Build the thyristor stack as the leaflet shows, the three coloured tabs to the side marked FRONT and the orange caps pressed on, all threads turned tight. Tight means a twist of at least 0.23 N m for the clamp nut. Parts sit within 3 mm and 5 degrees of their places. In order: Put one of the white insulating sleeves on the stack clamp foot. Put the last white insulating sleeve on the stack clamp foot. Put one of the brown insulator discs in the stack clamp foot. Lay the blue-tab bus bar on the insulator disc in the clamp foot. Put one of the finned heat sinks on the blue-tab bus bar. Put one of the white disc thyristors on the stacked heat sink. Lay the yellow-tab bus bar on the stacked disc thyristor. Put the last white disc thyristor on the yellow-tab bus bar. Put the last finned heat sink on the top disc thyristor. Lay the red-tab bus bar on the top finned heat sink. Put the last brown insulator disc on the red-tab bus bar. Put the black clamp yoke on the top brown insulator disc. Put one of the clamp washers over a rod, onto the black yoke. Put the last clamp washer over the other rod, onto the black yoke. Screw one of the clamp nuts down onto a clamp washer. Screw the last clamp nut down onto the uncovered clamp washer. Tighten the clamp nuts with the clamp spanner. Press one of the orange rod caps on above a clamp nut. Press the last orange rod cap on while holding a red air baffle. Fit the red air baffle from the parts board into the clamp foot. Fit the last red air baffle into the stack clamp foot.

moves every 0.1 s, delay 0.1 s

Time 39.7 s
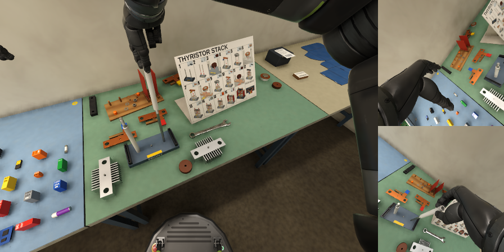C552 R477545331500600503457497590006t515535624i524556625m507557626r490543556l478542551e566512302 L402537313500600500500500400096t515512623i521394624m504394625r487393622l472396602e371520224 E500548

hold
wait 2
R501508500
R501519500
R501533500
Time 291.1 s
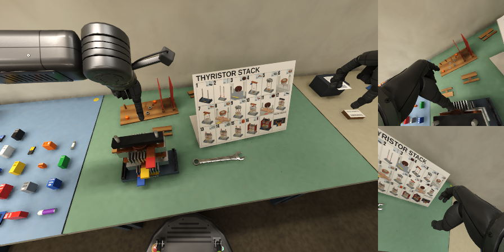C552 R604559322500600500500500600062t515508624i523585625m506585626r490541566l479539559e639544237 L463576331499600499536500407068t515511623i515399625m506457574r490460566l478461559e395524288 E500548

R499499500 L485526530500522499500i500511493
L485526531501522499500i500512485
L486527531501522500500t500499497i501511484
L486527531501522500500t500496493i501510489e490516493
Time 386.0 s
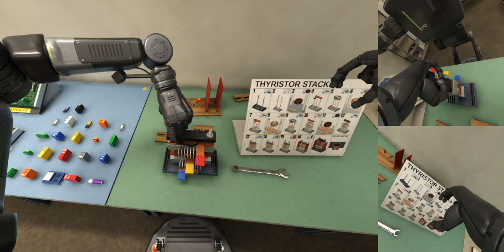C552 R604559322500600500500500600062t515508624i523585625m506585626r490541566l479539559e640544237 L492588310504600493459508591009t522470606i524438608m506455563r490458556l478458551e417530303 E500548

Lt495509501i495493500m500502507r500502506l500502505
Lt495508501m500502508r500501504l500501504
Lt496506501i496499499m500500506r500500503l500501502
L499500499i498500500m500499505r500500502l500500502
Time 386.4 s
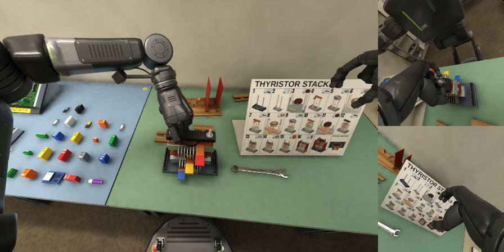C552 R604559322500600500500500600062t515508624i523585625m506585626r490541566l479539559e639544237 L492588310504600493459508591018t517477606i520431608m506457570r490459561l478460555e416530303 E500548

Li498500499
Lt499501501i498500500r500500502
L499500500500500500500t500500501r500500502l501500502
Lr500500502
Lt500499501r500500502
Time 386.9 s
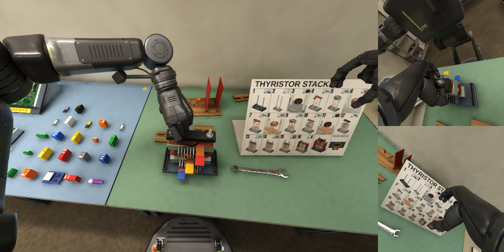C552 R604559322500600500500500600062t515508624i523585625m506585626r490541566l479539559e639544237 L492588310504600493459508591020t515478606i517431608m506456574r490459564l478461558e417531303 E500548

Lt501499500r500500502l500500501
Lt501499501l500500501
Lt501499501
L499500499500499500500
L499499498500496500500t501499501
L498499498500492500500e492497496
L498499498500489499500
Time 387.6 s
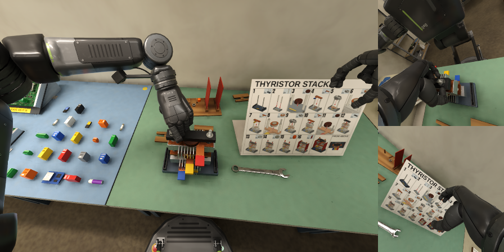C552 R604559322500600500500500600062t515508624i523585625m506585626r490541566l479539559e639544237 L492588311504600493456508590018t516477607i517431608m506456574r490460566l479461559e415530302 E500548

L498500498500488499500
L498501499500488499500t501497499i500503499r500500499
L498501499500489500500t502493498i501506498m500500497r500500497l500500498
L498501499500492500500t502489497i502510496l501500497
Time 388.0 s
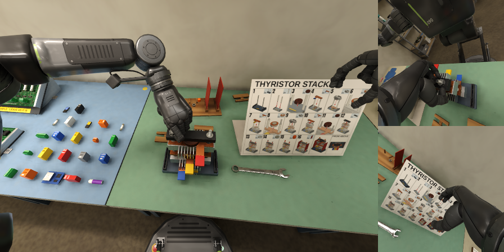C552 R604559322500600500500500600062t515508624i523585625m506585626r490541566l479539559e639544237 L491588311505600494444508582017t516475606i517432607m506456574r490459566l479461559e411530300 E500548

Lm500500497r500500497e498497499
L499500499t500503501i499496502m500500502r500500502l500500502
Lt500503501i499499502
Lt501497499i501505499m500500501r500500501l500500501
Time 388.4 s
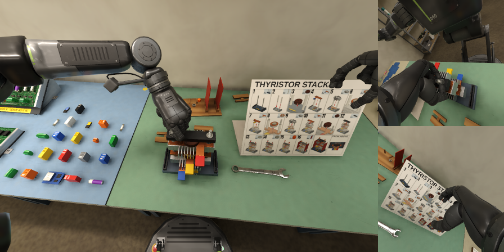C552 R604559322500600500500500600062t515508624i523585625m506585626r490541566l479539559e639544237 L491589311505600494439508579009t517470605i518437606m507456572r490460564l479461558e410530300 E500548

Lt502489496i503514494m500500497r500500497l500500497
Lt502486495i503514493l501500497
Lt502485494i502514494m500500497r500500497
Lm500500497r500500497l501499498
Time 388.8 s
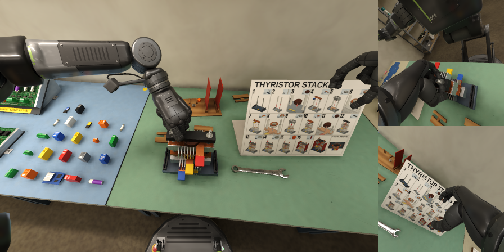C552 R604559322500600500500500600062t515508624i523585625m506585626r490541566l479539559e639544237 L491589311505600494439508579006t518469605i520440606m507456570r491460562l479461556e410530300 E500548

L499500498500501500500t501485493m500500497l501499498
L499501498500506500500i501515491m500500497r500500497l500500498
L499501497500512500500m500500497r499500497l500500498
L499501497500517500500
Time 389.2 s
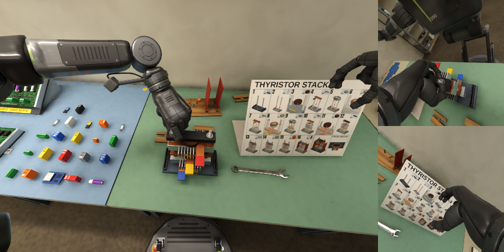C552 R604559322500600500500500600062t515508624i523585625m506585626r490541566l479539559e640544237 L491589311505600494442508581005t518468606i519440607m507456567r491460560l479460554e412530301 E500548

L500501498500518500500m500500497r500499498l500499498e517501508
L500502498499518500500
L499502497500517500500
L499502497500518500500m500499499r499499499l500499499
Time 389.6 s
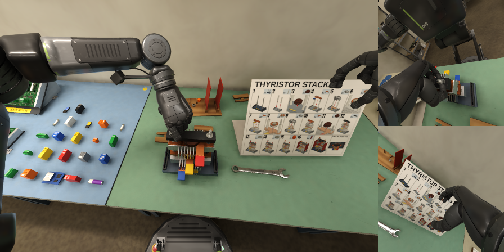C552 R604559322500600500500500600062t515508624i523585625m506585626r490541566l479539559e639544237 L491588311504600493461508592006t520468606i518440608m507456564r490459557l479459552e418530303 E500548

L499502497500518500500
L499501497499518500500
L499501497500517500500r500499499e516500505
L499501497500518500500
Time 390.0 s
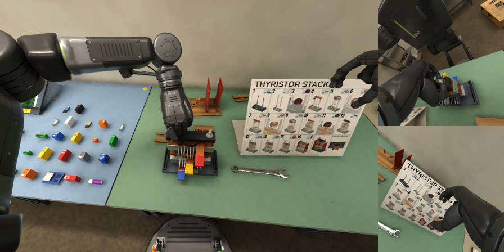C552 R604559322500600500500500600062t515508624i523585625m506585626r490541566l479539559e639544237 L491588310502600492482508598006t522468606i518440608m507455563r490458557l478458551e423531305 E500548

L499501497500518500500
L499501498499518500500
L499501498500517500500t498488495i503513493e517499504
L500501498500511500500t499496498i501505498
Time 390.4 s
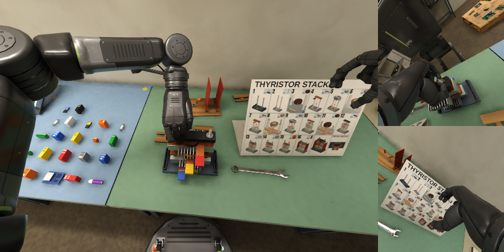C552 R604559322500600500500500600062t515508624i523585625m506585626r490541566l479539559e639544237 L491588310500600492501508600006t522468606i518440608m507455563r490458556l478458551e427531306 E500548

Lt500501500i500499500
Lt499502500
L500501498500501500500t500503501i499498500
Lt499504501i499497500
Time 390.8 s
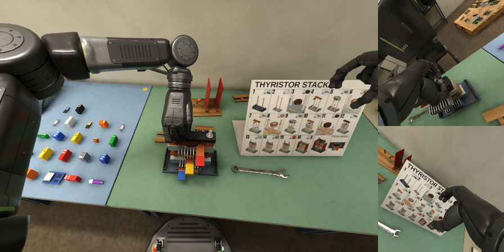C552 R604559322500600500500500600062t515508624i523585625m506585626r490541566l479539559e640544237 L491589310500600493510508599007t523469606i518439608m507455563r490458556l478458551e430531307 E500548

Lt499507502i499493500m500501502r500501502l500501501
Lt496508501i499493500m500501505r500503503l500500503
Lt495508501m500502507r500502506l500501503
Lt494506501m500501507l501503504
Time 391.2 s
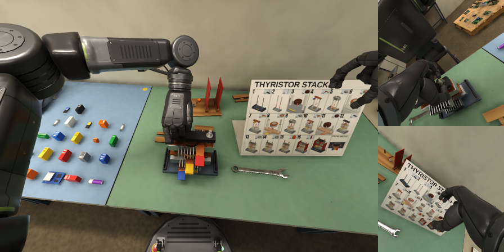C552 R604559322500600500500500600062t515508624i523585625m506585626r490541566l479539559e639545237 L491589310499600493511507599016t521475606i517432608m507456566r490460558l478459553e430531307 E500548

Lt494504501m500500506l501502505
Lt495502501m500499504r500500502l500500503
Lt499497501r500500502l500499503
Lt502496500r500500502l500500502
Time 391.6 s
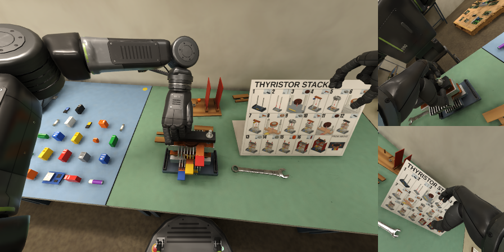C552 R604559322500600500500500600062t515508624i523585625m506585626r490541566l479539559e639544237 L491589310499600493511507599021t514480607i517431608m507456573r490460563l478460558e430531307 E500548

Lm500500501r500500502
Lr500500502
Lt501498499
Lt501498499
hold
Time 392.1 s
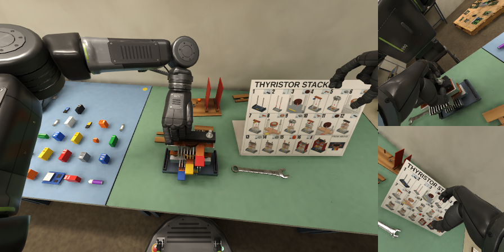C552 R604559322500600500500500600062t515508624i523585625m506585626r490541566l479539559e639544237 L491589310499600492511508599018t517476607i517431608m507456574r490460566l478461559e430531307 E500548

Lt501497499
L499499499500497500500
L498497499500491500500
L497497499500485500500
L498497499500483499500
L499499499500483499500
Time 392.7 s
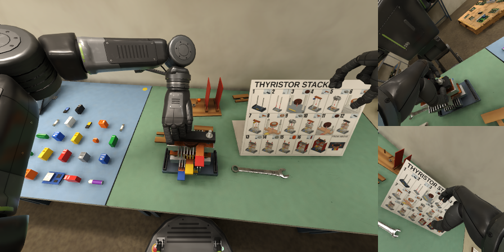C552 R603559322500600500500500600062t515508624i523585625m506585626r490541566l479539559e639544237 L491589310500600492498508600017t517475606i517431608m507456574r490460566l478461559e426531306 E500548

L499499500500483500500t500500501e487498496
L499499500500483500500t500501501
L499499500500483500500
L499499500500483499500
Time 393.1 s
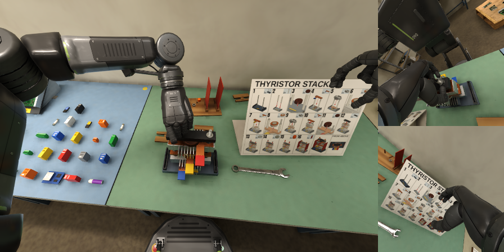C552 R604558322500600500500500600062t515508624i523585625m506585626r490541566l479539559e639544237 L491588310502600492479508597016t517474606i517431608m507456574r490460566l478461559e422530305 E500548

L499499499500483499500e485498494
L498499499500483499500
L498499499500483500500
L499500500500483500500t500498499i500502499
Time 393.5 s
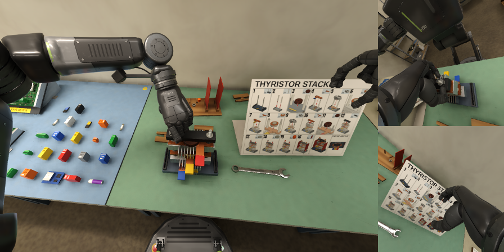C552 R604559322500600500500500600062t515508624i523585625m506585626r490541566l479539559e639544237 L491588310504600493458508590016t517475607i517431608m507456574r490460566l478461559e416530302 E500548

L499501500500483500500t500495498i501504498m500500498r500499498l501500498
L499501500500487499500t500494498i501506498m500500497r500500497
L498500499500493499500t500501501i500500501m500500501r500500501l500500501
hold
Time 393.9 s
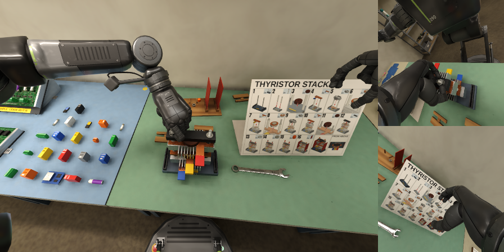C552 R604559322500600500500500600062t515508624i523585625m506585626r490541566l479539559e639544237 L491589311505600494439508579010t517470605i518435606m507456572r490460564l479461558e410530300 E500548

Lr500500502l500500502
L499500499500500500500t500497501i500505500
hold
hold
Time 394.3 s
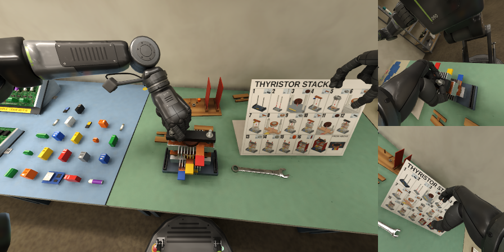C552 R604559322500600500500500600062t515508624i523585625m506585626r490541566l479539559e639544237 L491588311506600494438508578011t517471606i517435608m507456575r490460566l479461560e409530300 E500548

Lt500497500i500505500
Lt501500500i500505500
Lt500503500
Lt501496498i501505497m500500498r500500499l500500499
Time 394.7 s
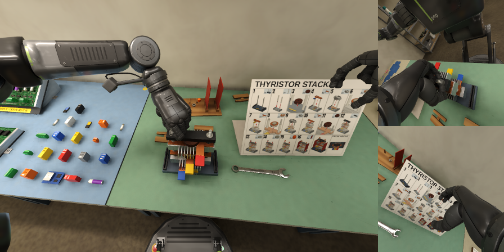C552 R604559322500600500500500600062t515508624i523585625m506585626r490541566l479539559e639544237 L491588311506600494438508578007t517470606i518440609m507456575r490460566l479461560e409530300 E500548

Lt501489495i502510493m500500497r500500497l500500497
Lt502483492i503514490l501500497
Lm500500497r500500497
L499500499500503500500t502483492i504518489m500500497r500500497l501499497
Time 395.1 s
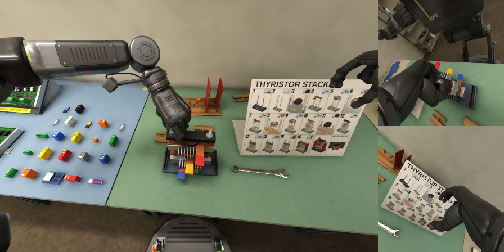C552 R604559322500600500500500600062t515508624i523585625m506585626r490541566l479539559e639544237 L491588311506600494438508578006t518468606i520439608m507456572r490460563l479461557e409530299 E500548

L499500498500509500500i502518489m500500497
L499500498500515500500m500500497r500500497
L500500498500517500500m500500497r500500497l500500498
L500501498500518500500
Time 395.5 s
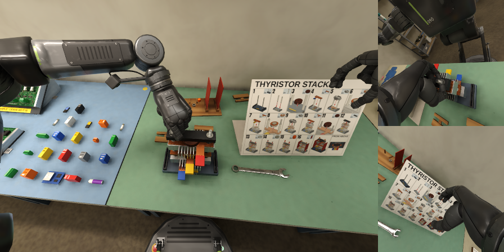C552 R604559322500600500500500600062t515508624i523585625m506585626r490541566l479539559e640544237 L491588311505600494450508586006t519468607i518439609m507456568r490460560l479460554e413531302 E500548

L499501498500518500500m500500497r500499497l500500498
L499501498500518500500e517501507
L498501497500518500500t498483491i504518488m500500497l500499498
L498501498500518500500
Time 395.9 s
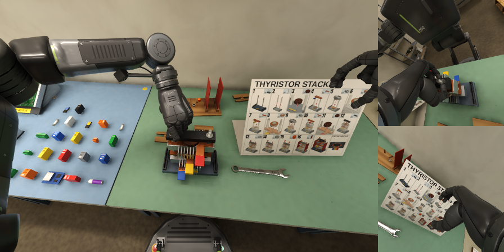C552 R604559322500600500500500600062t515508624i523585625m506585626r490541566l479539559e639544237 L491588311503600493470508595006t521469607i518439609m507456565r490459557l479460552e419532304 E500548

L499501498500518500500m500499498r499499499
L499501498499518501500e519501506
L499501498499518501500
L499501498500515500500t498491496i502510495
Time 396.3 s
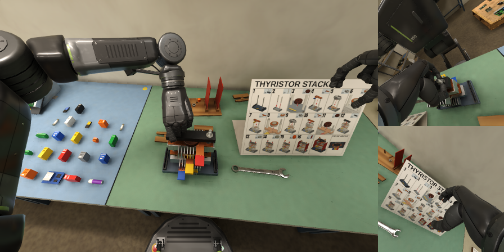C552 R604559322500600500500500600062t515508624i523585625m506585626r490541566l479539559e639544237 L491588310501600492492508599007t521469607i518439609m507455563r490458556l478459551e425532306 E500548

Lt500500501i500500501m500501501r501500500
Lt500501500i500499500
Lt500502500i500498500
Lt500503501i500497500
Lt499504501i499496500
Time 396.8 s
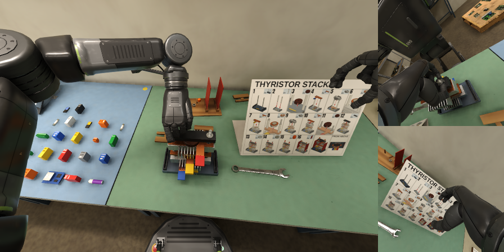C552 R604559322500600500500500600062t515508624i523585625m506585626r490541566l479539559e640544237 L491588310501600492499508600007t522469606i518438609m507456564r491459556l478459551e426533306 E500548

Lt497509501i499491500m500500504r499500503l500500502
Lt496509500i499491499m500500506r499501504l500501503
Lt495509501i500496499m500501507l501503504
Lt495505501i500500499m500500506r500501506l500501505
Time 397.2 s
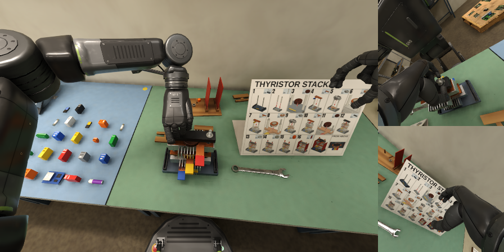C552 R604559322500600500500500600062t515508624i523585625m506585626r490541566l479539559e639544237 L491588310501600492499508600018t519476606i517431609m507456567r490459559l478459553e426533307 E500548

Lt498500501m500500504
Lt500496500m500500503r500500504
Lr500500502l501500502
Lt501497499r500500502
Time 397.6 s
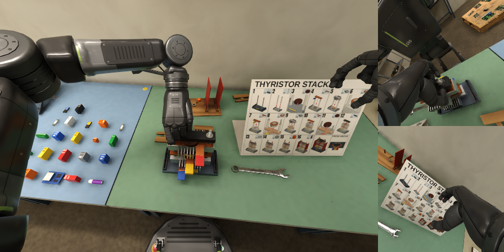C552 R604559322500600500500500600062t515508624i523585625m506585626r490541566l479539559e639544237 L491589310501600492499508600020t516479607i517430608m507456573r490460564l478460558e426533306 E500548

hold
Ll500500501
hold
Lt501499500
hold
hold
Lt500498500
L499499498
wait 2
L499498498500494500500
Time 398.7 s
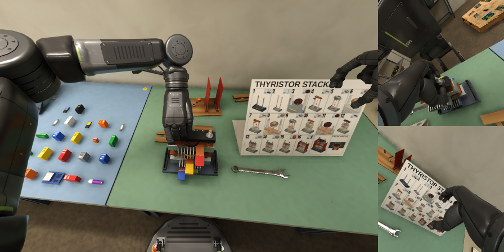C552 R604559322500600500500500600062t515508624i523585625m506585626r490541566l479539559e639544237 L491589310501600492499508600018t517476607i517430608m507457574r490460566l479461560e426533306 E500548

L498498498500487500500e488497496
L498498498500482500500
L498498498500481500500t501497499
L498498498500482500500
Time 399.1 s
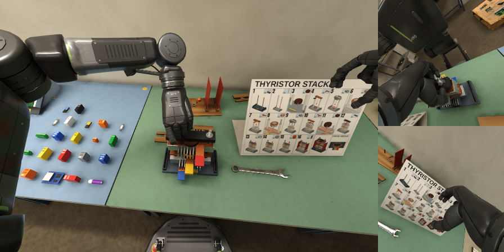C552 R604559322500600500500500600062t515508624i523585625m506585626r490541566l479539559e639544236 L491588310502600492483508598018t515477607i517430608m507457574r490460566l479461560e423532305 E500548

L498499498500482499500e484498494
L497499498500481499500t504496498
L497499498500481500500
L496499498500481500500t506495498
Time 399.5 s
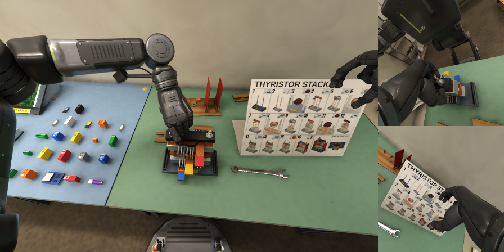C552 R603559322500600500500500600062t515508624i523585625m506585626r490541566l479539559e639544236 L491588310504600493460508591018t513477607i517430608m507457574r490460566l479461560e417532303 E500548

L496499498500481500500t506498499i500502500e482496491
L496499497500481500500t505496498i500503499r500500499
L496500497500482500500t506493498i501507498m500500497r500500497l500500498
L495500496499488500500t507487496i502510496l501500497
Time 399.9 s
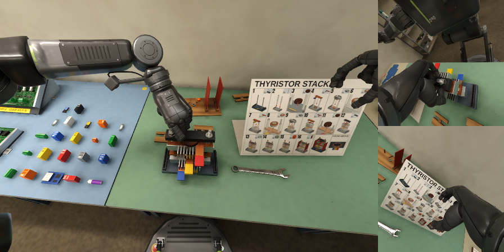C552 R603559322500600500500500600062t515508624i523585625m506585626r490541566l479539559e639544236 L492588310505600494440508579016t511476607i517433607m507457574r490460566l479461560e410530300 E500548

Lt508483494i503513494m500500497r500500497
L496499495500498500500t509484494i502510495m500500497r500500497l501499497
L497499495500499500500t509482493i501511496m500500497r500500497
L497499494t509482492i501511495m500500497r500500497l500500498
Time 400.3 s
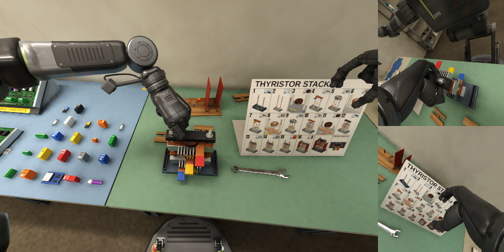C552 R603559322500600500500500600062t515508624i523585625m506585626r490541566l479539559e639544236 L491588311506600495434508575010t509473606i519439605m507457570r490460562l479460556e408530298 E500548

Lt509481492i502512495m500500497r500500497l500500498
Lt510482491i503513493m500500497l500500498
Lt509481490i503514493m500500497r500499497l500499498
Lm500500497l500499498
